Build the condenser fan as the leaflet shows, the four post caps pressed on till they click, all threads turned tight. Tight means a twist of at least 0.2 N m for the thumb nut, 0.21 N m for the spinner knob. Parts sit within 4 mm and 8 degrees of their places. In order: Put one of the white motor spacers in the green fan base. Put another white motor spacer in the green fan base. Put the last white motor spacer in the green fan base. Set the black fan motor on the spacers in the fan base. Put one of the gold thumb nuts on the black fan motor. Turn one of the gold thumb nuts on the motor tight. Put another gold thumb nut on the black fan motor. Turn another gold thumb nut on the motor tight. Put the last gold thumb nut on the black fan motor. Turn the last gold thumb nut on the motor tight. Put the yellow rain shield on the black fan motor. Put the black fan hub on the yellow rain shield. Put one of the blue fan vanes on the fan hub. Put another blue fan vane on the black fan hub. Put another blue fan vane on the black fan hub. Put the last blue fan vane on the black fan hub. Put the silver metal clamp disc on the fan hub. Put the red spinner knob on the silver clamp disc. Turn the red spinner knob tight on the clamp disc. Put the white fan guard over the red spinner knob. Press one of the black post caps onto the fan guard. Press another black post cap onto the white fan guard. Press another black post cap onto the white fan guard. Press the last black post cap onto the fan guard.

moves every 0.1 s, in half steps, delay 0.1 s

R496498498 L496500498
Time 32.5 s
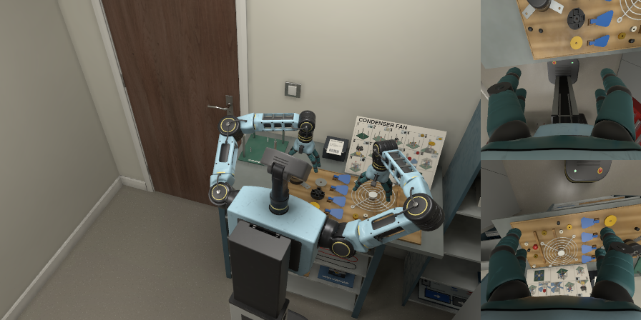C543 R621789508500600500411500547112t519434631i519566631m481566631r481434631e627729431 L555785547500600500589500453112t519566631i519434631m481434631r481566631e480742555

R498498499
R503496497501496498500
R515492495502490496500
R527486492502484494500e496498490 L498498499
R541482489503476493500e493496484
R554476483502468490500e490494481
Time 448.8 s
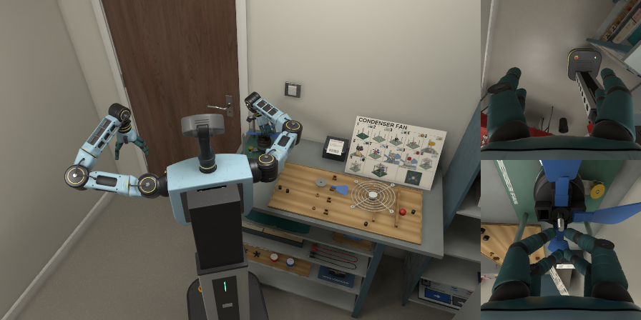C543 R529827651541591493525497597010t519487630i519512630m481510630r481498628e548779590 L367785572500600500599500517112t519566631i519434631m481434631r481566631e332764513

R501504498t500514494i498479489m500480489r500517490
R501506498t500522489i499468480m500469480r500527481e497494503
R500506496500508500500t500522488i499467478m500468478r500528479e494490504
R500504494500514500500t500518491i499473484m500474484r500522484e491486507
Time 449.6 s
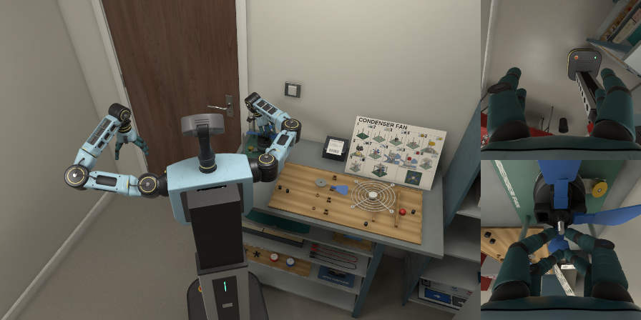C543 R529828650541591489532497595012t519486630i519514630m481511630r481497628e547777591 L367785572500600500599500517112t519566631i519434631m481434631r481566631e332764513

R501500498i500503500
Rm500504500r500493501
Rt500500501m500504501r500489502
Rt499500501i500502500r500489502
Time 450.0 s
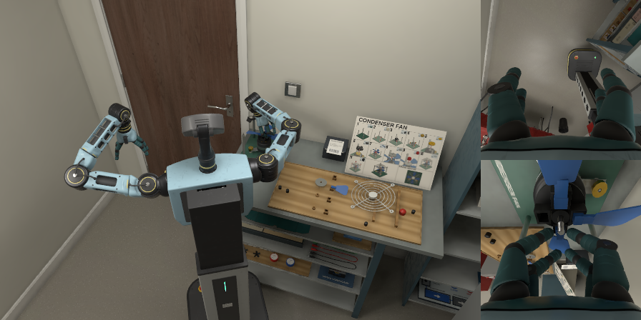C543 R529828650541591489532497595018t519482630i519516630m481515630r481491629e547777591 L367785572500600500599500517112t519566631i519434631m481434631r481566631e332764513

Ri500502501m500503501
Rt500499500r500495501
Rt500499500r500497501
hold
Rm500501500
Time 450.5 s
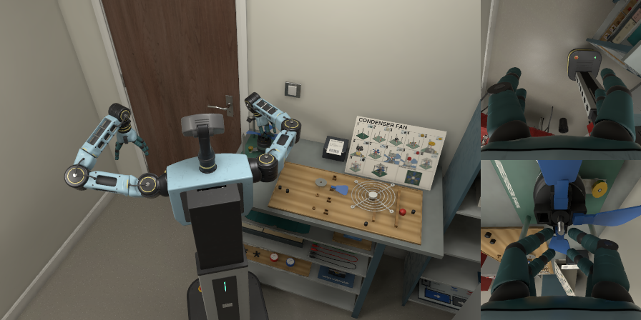C543 R529828650541591489532497595021t519481631i519519631m481518631r481482631e547777591 L367785572500600500599500517112t519566631i519434631m481434631r481566631e332764513

hold
R502488496
R504468495e503474499 Le501500503
R512444486e515456491
R528424473e529438482
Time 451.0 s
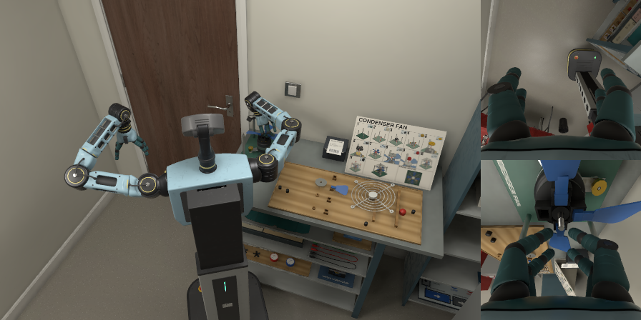C543 R529824650541591490531497595021t519481631i519519631m481519631r481482631e548774590 L367785572500600500598500517112t519566631i519434631m481434631r481566631e332764513

R548420451499502502500e552432463
R573432428e574436441
R592456408e592454419
R606480394
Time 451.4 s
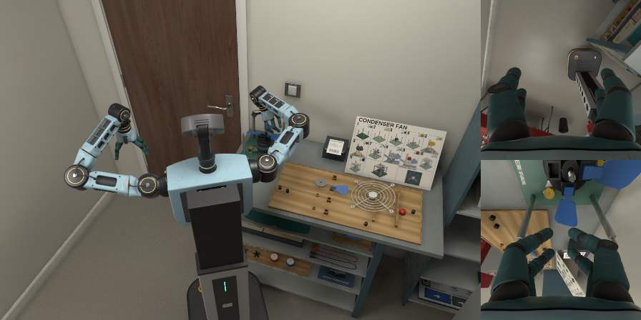C543 R539812640541591490532496595021t519481631i519519631m481519631r481482631e560764582 L367785572500600500599500517112t519566631i519434631m481434631r481566631e332764513

R611500386497502503500
R615514383497504503500
R615524383497504503500
R615530383
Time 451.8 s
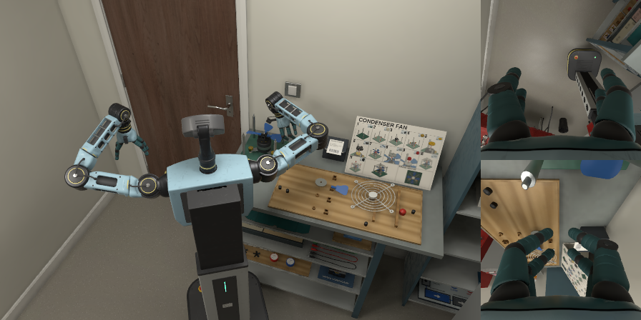C543 R558814622539591489533497594021t519481631i519519631m481519631r481482631e576768562 L367785572500600500599500517112t519566631i519434631m481434631r481566631e332764513

R615534383497502503500
R615536383
R612540384497502501500
R612546384497504501500e511534356
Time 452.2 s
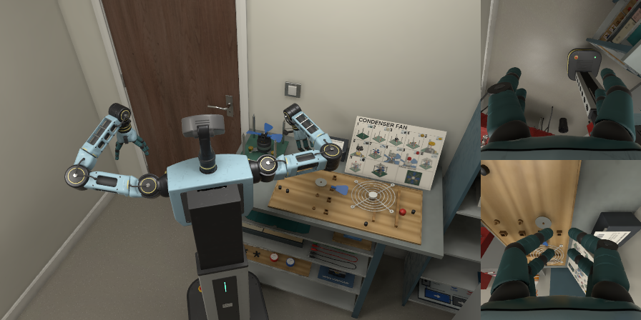C543 R576820603537592489533498594021t519481631i519519631m481519631r481482631e584779539 L367784572500600500599500517112t519566631i519434631m481434631r481566631e332764513

R610550385e500502362
R611556387497502501500e491470363
R607562392498502499500e484462381
R596572403e481468404
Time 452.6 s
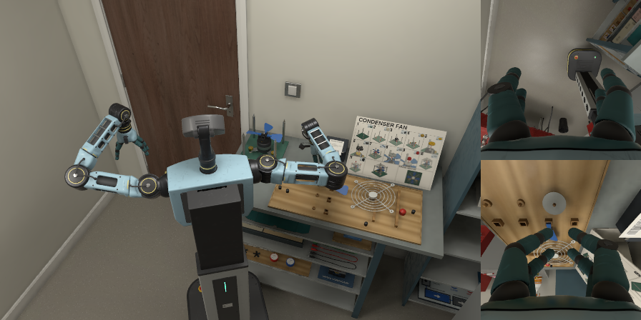C543 R594829585536593487535500594021t519481631i519518631m481519631r481482631e583777516 L367784572500600500599500517112t519566631i519434631m481434631r481566631e332764513

R577578421e483484430
R552576446e489496459
R528562468500500500500
R512538486
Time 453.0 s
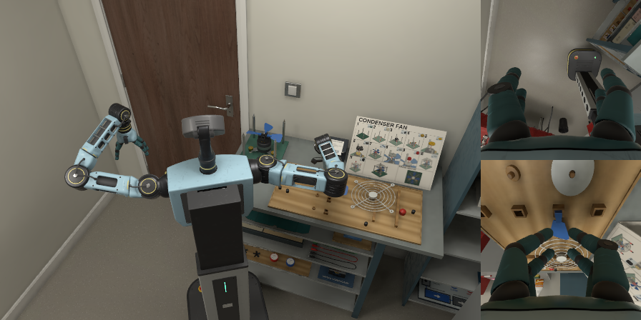C543 R605842575536592487535500594021t519481631i519518631m481519631r481482631e581776508 L367784572500600500599500517112t519566631i519434631m481434631r481566631e332764514

hold
hold
R499500497
hold
hold
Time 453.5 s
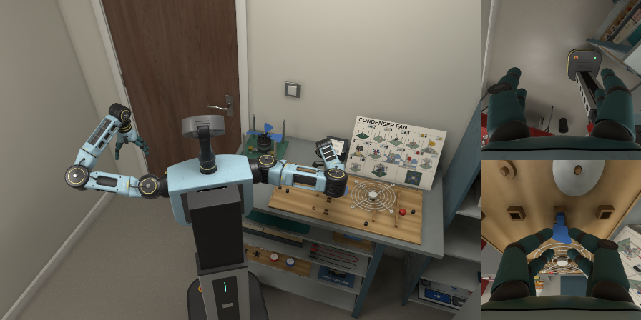C543 R605844574536592487535500594021t519481631i519518631m481519631r481482631e581776507 L367785572500600500599500517112t519566631i519434631m481434631r481566631e332764514

hold
hold
R498498499
hold
hold
R498500499
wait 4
R499512497
R499526497
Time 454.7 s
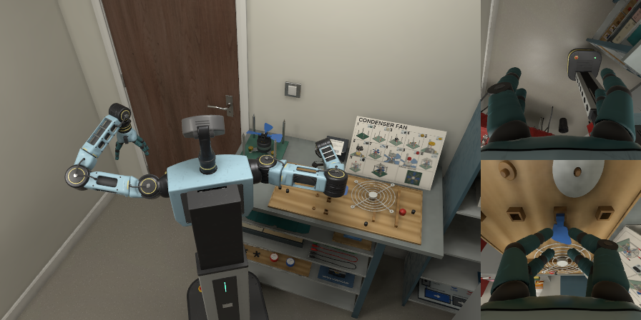C543 R605844575536592487535500594021t519481631i519518631m481519631r481482631e581776508 L367785572500600500599500517112t519566631i519434631m481434631r481566631e332764514

R502536496
R501540498
R501534498
R499526497e501508503 Le499500502
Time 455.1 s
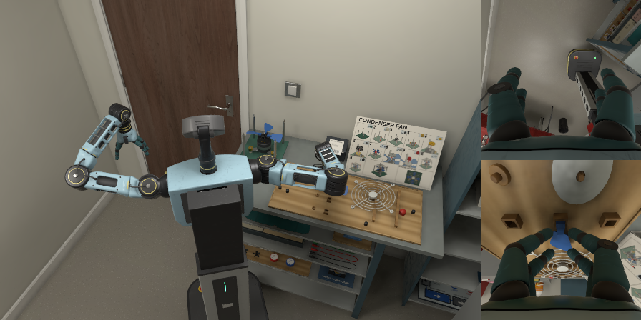C543 R605851574536592486535500594021t519481631i519518631m481519631r481482631e581775510 L367784572500600500599500517112t519566631i519434631m481434631r481566631e332764514

hold
hold
hold
Rt500504500i500495500m500495500r500505500
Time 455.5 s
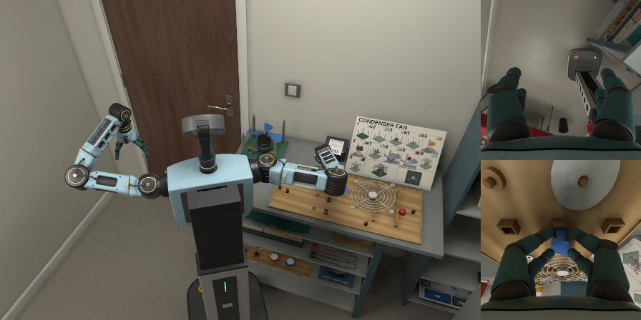C543 R605853574536592487535500594021t519481631i519518631m481519631r481482631e581776510 L367785572500600500599500517112t519566631i519434631m481434631r481566631e332764514

hold
Rt500504500i500495500m500495500
Rt500504500i500499500m500494500r500505500
R499500497500498500500t500499500m500500499r500505500
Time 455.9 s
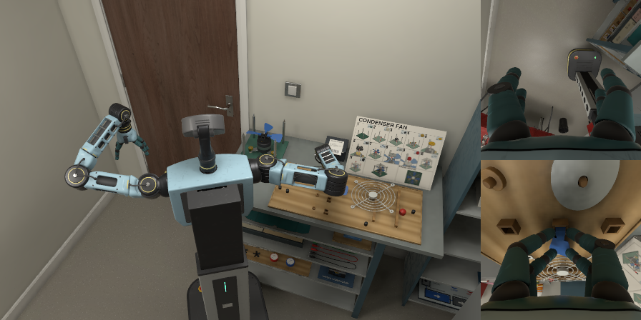C543 R605852574536592487535500594014t519485631i519515632m481515632r481487631e581776509 L367785572500600500599500517112t519566631i519434631m481434631r481566631e332764514

hold
Ri500500499m500500499r500505500
Rr500505500
Rr500505500
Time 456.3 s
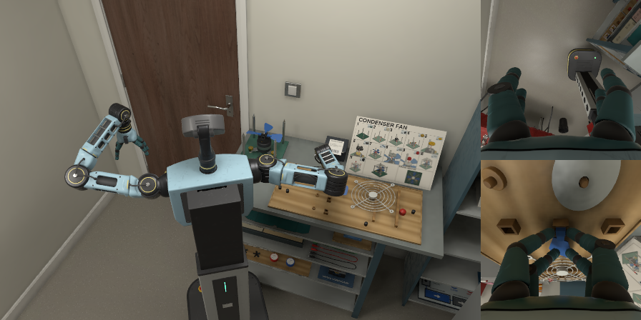C543 R605853574536592487534500594016t519484631i519516631m481515631r481492631e581776509 L367785572500600500599500517112t519566631i519434631m481434631r481566631e332764514

Rt500504499i500493498m500494498r500505498
Rt500505498i500491497m500492497r500506496
Rt500505498i500491497m500492497
Rt500504499i500493498m500492498r500504498
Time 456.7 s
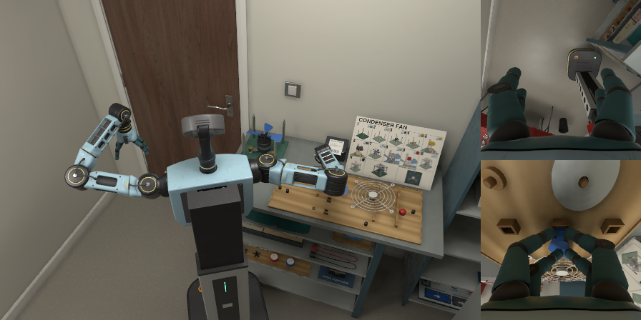C543 R605853575536592487534500594011t519486630i519513630m481513630r481498628e581776509 L367785572500600500599500517112t519566631i519434631m481434631r481566631e332764514

Rt500504499i500493498m500492498r500503499
Rt500505498i500492497m500491497r500504498
Rt500507498i500491497m500490496r500505498
Ri500489496m500489495r500506497
R500498496t500508497i500488495m500487495r500506497
R500494496i500487495m500486494r500507496
R500488496t500509496i500486494m500485493r500508495
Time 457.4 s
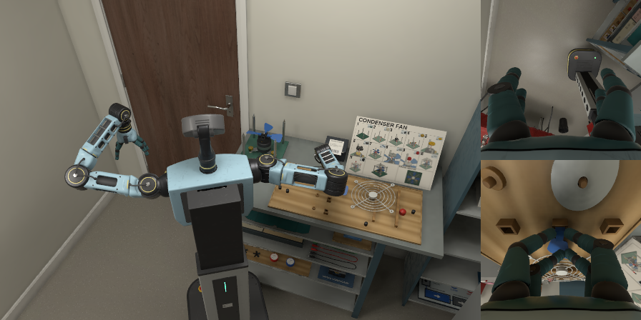C543 R605852575536592487534500594010t519486630i519512630m481512630r481500628e581776509 L367785572500600500599500517112t519566631i519434631m481434631r481566631e332764514

R500480496t500510496m500484493r500509495
R499472497t500508497i500488495m500487495r500506497
R499468497t500505498i500491496m500491496r500503498
R499464497t500502500i500496499m500497499r500499501
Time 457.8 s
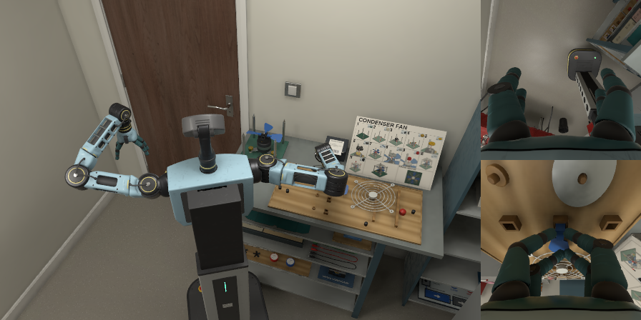C543 R605849574536592487534500594009t519487630i519512630m481511630r481500628e581776508 L367784572500600500599500517112t519566631i519434631m481434631r481566631e332764514

R498460499t500501500i500498499m500498499r500498501
R498460499m500499499
R500464500i500498499e497502492
R501474498t500503499i500497499m500498499
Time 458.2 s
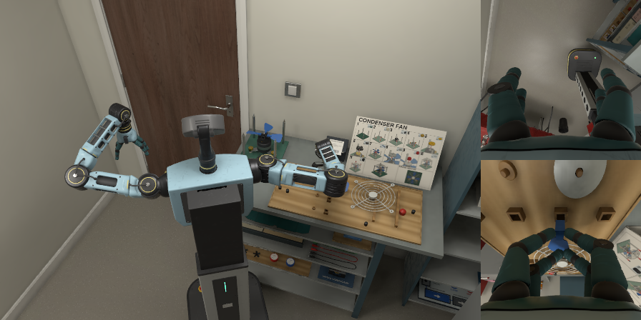C543 R605843574536592487534500594011t519485631i519513631m481511630r481497629e581775507 L367785572500600500599500517112t519566631i519434631m481434631r481566631e332764514

hold
Rm500498500
hold
hold
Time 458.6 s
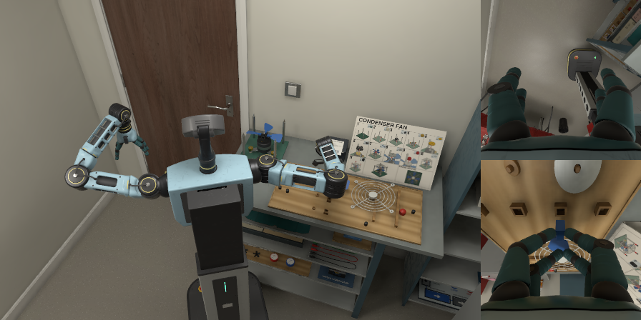C543 R605841574536592487534500594011t519486631i519513631m481511630r481497629e580775506 L367784572500600500599500517112t519566631i519434631m481434631r481566631e332764514

R496478500502504505500
R491456507506508511500
R472432521510518519500
R453418537512524524500
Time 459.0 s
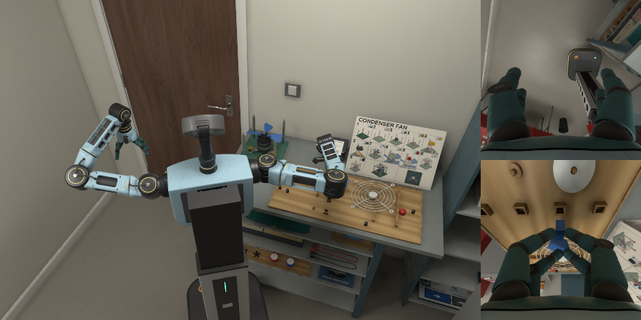C543 R603835576531594488538499592011t519486631i519513631m481511630r481496629e580775506 L367784572500600500599500517112t519566631i519434631m481434631r481566631e332764514

R432416554513532527500t500503499i500495498m500497499r500502499
R416422567513538527500t500504499i500494498m500496499r500503499
R405432574512542522500i500493497m500495498r500504498
R399438578511546520500t500505498i500492497m500495498r500505498
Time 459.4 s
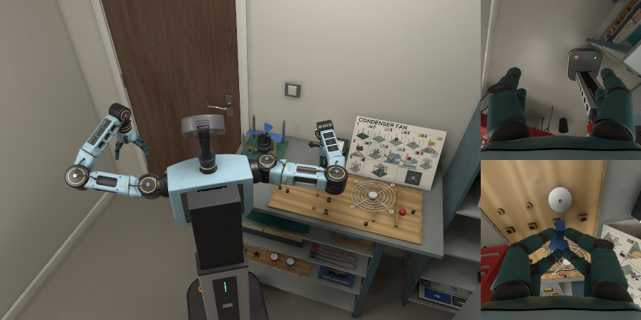C543 R591822586515599491556499583010t519486631i519513630m481510630r481497629e583776515 L367785572500600500599500517112t519566631i519434631m481434631r481566631e332764514

R397446579511550515500t500506498i500491497m500494497r500506498
R397450579513552512500
R396454581510554508500
R396456581509556506500
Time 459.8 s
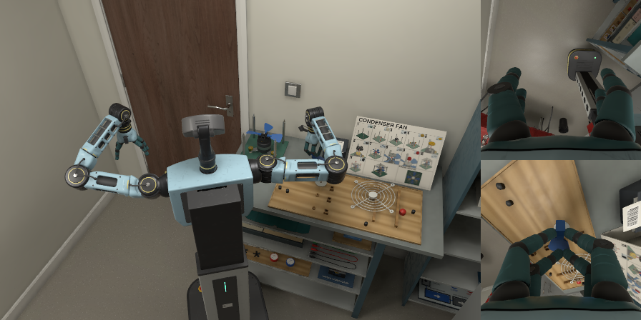C543 R574814599506600495577499564010t519487630i519512631m481510630r481497629e585775529 L367785572500600500599500517112t519566631i519434631m481434631r481566631e332764514

R394460580507556505500
R394460580506556502500
R394462580504556502500
R394464580500556500500
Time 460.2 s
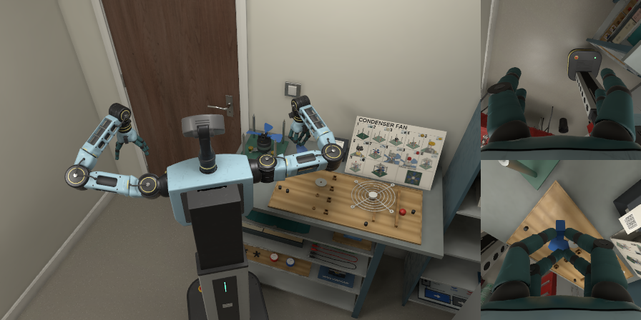C543 R557807613503600496593499536010t519487630i519512631m481510630r481497629e582773547 L367785572500600500599500517112t519566631i519434631m481434631r481566631e332764514

R391468581498554499500e451480620
R391474583496554498500
R390482585494552500500
R390496585492550499500
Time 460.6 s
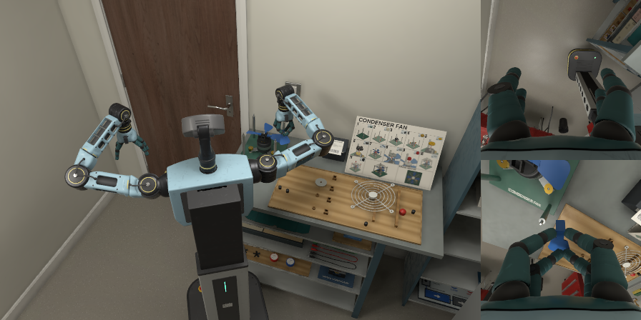C543 R539803627501600492600499506010t519487630i519512631m481510630r481497629e573770567 L367785572500600500599500517112t519566631i519434631m481434631r481566631e332764514

R393516582489548500500
R400540576489544500500
R419568562486538503500
R440590547486534503500
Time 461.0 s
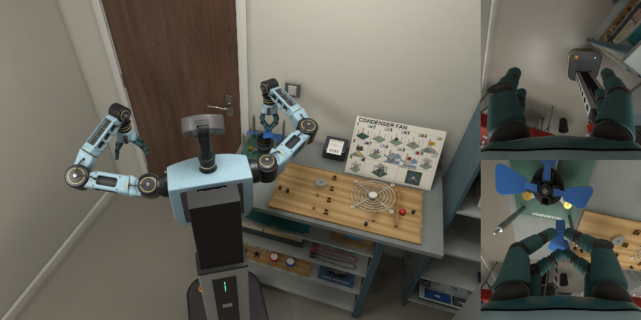C543 R522808640498599484598499480010t519487630i519512631m481510630r481497629e559770583 L367785572500600500599500517112t519566631i519434631m481434631r481566631e332764514

R465592529485526505500
R483582515488518504500
R496554505494510504500
hold
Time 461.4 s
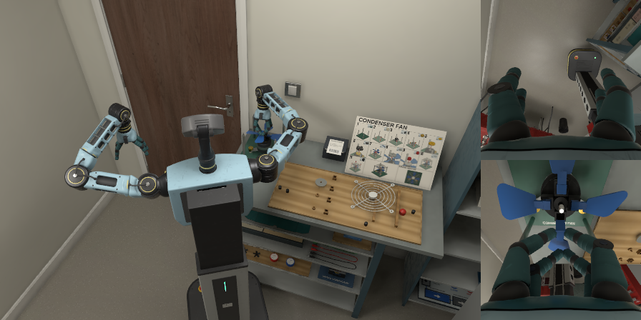C543 R517821644494597476595498469010t519487630i519512631m481510630r481497629e553775587 L367785572500600500599500517112t519566631i519434631m481434631r481566631e332764513

Rt500504499i500492497m500495498r500504498
Rt500502499i500495498m500498499r500501499
Ri500496499m500499500r500501500
hold
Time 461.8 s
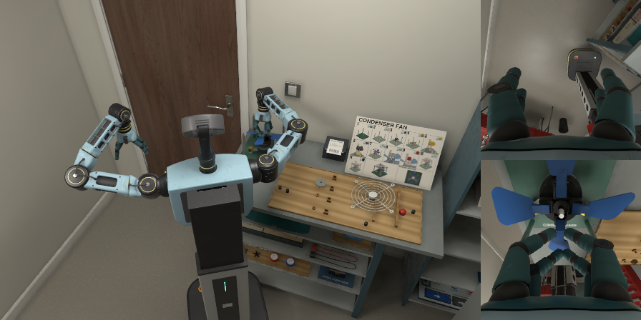C543 R517822644493597477595499468011t519486631i519512631m481510630r481497629e554775587 L367785572500600500599500517112t519566631i519434631m481434631r481566631e332764514

hold
hold
R502498496
hold
hold
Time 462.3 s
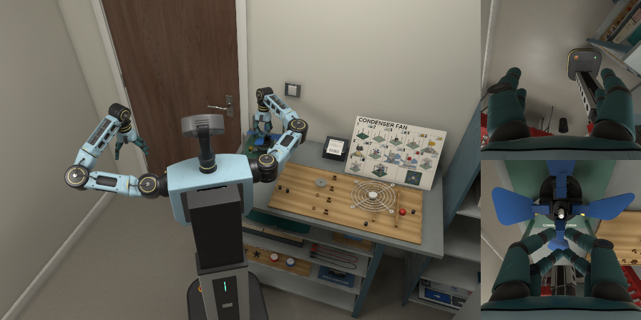C543 R517822644493597477595499468011t519486630i519513631m481511630r481497630e554775587 L367785572500600500599500517112t519566631i519434631m481434631r481566631e332764514

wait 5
R502506496499500497500
R500512496500500496500
R500514496500500496500
R500512496
R500510494
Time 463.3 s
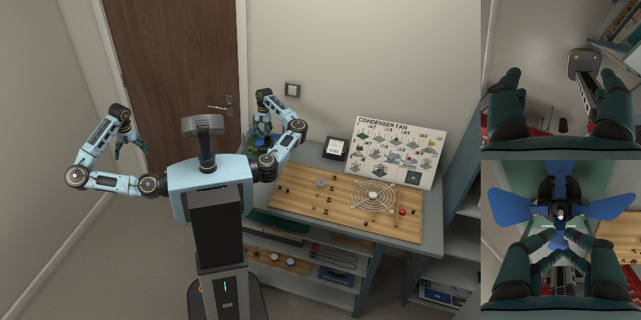C543 R517824644495597477595497468011t519486630i519513631m481511630r481497630e553776587 L367785572500600500599500517112t519566631i519434631m481434631r481566631e332764514

R499508493
R499504493
R499502493498500499500
R502502496493500501500
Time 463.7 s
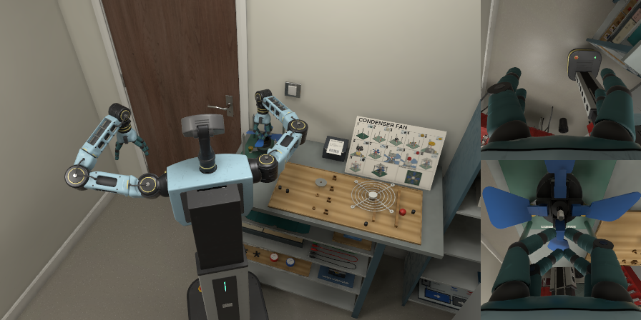C543 R517826643495597477595497468011t519486630i519513631m481511630r481497630e554776587 L367785572500600500599500517112t519566631i519434631m481434631r481566631e332764514

R502504501485500505500t500502500i501495498
R503504508477500508500
R504504510472500510500
R504502510472500510500
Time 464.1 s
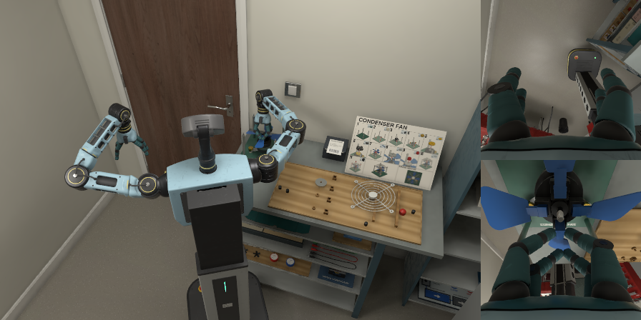C543 R517826643493594468595497468011t519486631i519512631m481511630r481497630e548777590 L367785572500600500599500517112t519566631i519434631m481434631r481566631e332764514

R504502506475500509500
R503500503484500507500
hold
hold
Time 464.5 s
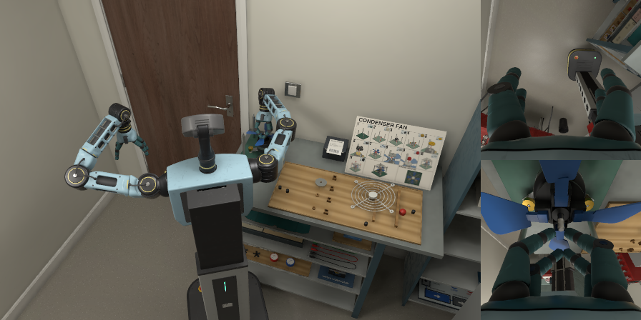C543 R518826645488589456595497468011t519486631i519512631m481511630r481497630e540778594 L367785572500600500599500517112t519566631i519434631m481434631r481566631e332764514

hold
hold
hold
R500504496t500506498i501491496m500493497r500506497
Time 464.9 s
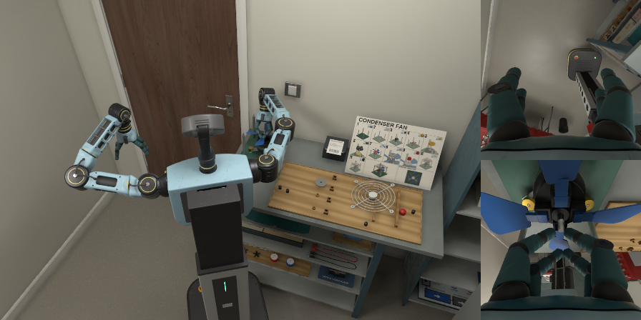C543 R518826645488589455595498469011t519486631i519512631m481511630r481497630e540778594 L367785572500600500599500517112t519566631i519434631m481434631r481566631e332764514

R500508496
R502508496t500502499i500497499m500498499r500502499
Rt500498500i500502500m500502500r500498500
Rt500496500i500504500m500504500r500496500
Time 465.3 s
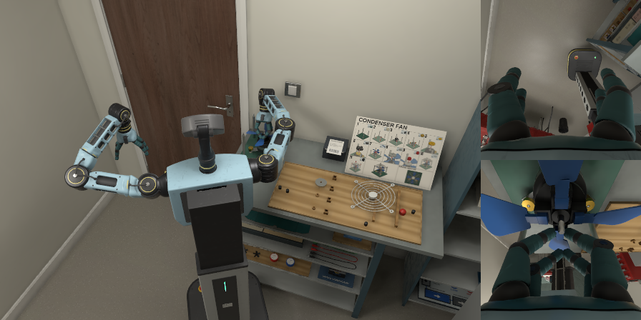C543 R518828645488589455595497469011t519486631i519512630m481510630r481497630e540778594 L367785572500600500599500517112t519566631i519434631m481434631r481566631e332764514

Rt500494500i500506500m500506500r500494500
Ri500506500m500506501r500487501
Rt500499500i500503500m500505501r500488501
Rr500490501
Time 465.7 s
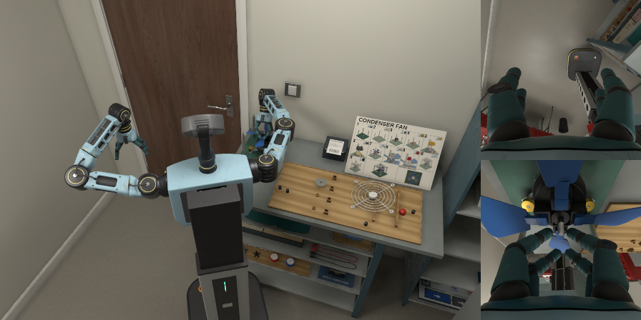C543 R518828645488589455595497469022t519480631i519518631m481516630r481489630e540778594 L367785572500600500599500517112t519566631i519434631m481434631r481566631e332764514

hold
hold
R502476496m500501500
R505450493t500494500i500506500m500507500r500493500
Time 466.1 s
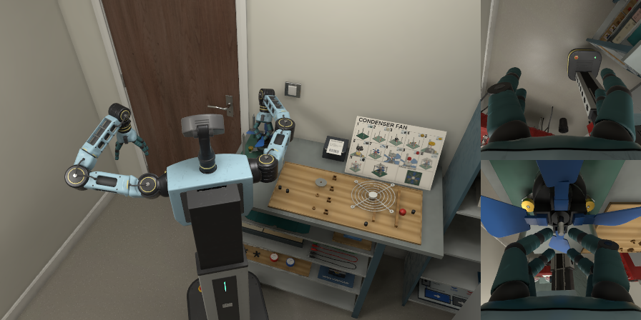C543 R518828645488589455595497469021t519481631i519518631m481518631r481482631e540778594 L367785572500600500599500517112t519566631i519434631m481434631r481566631e332764514

R515418485503494499500t500484500i500517500m500517500r500483500e521452491 Le501498503
R528400473507490499500e544432477
R549404453509486499500t500489500i500512500e570432460
R571422436510482497500e589444441
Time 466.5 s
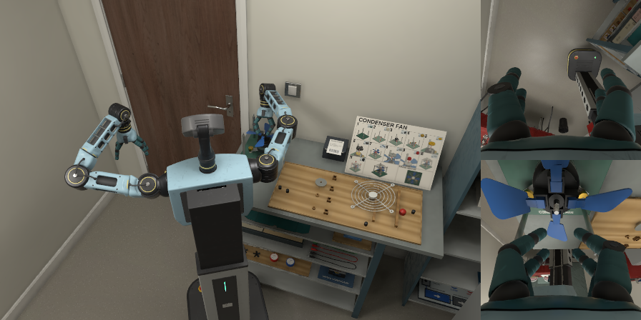C543 R520815643490590458596497472048t519468631i519532631m481531631r481468631e547769591 L367785572500600500599500517112t519566631i519434631m481434631r481566631e332764513

R593452419512478498500e607462418
R607480408514476497500e613482403
R614504402517472500500e613504388
R614520400517470500500
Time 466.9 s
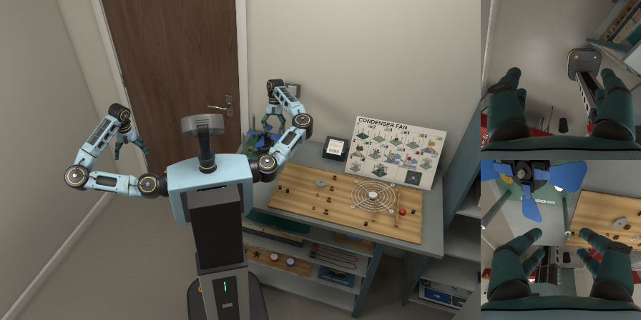C543 R535807630496593464599498483054t519465631i519535631m481534631r481465631e566764575 L367785572500600500599500517112t519566631i519434631m481434631r481566631e332764513

R614534400519468501500
R612542401520466499500
R611550403521466502500
R610554405521466502500
